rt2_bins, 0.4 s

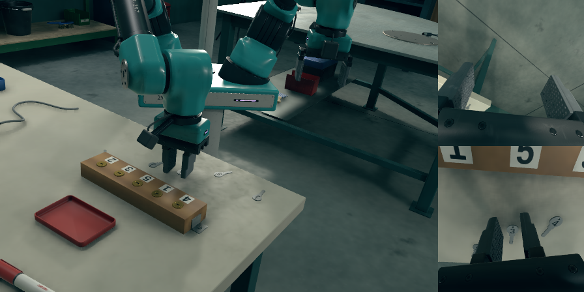R 744 -184 873, 1 0 -100, -53 -85 0, 27. L 551 169 1007, 0 0 -100, 27 96 0, 94. Camera 1447 -294 1289, -86 23 -45, 20 97 12

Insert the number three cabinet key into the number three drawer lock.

0 128 129 118 128 128 130 181 128 128 128 128 128 128 0
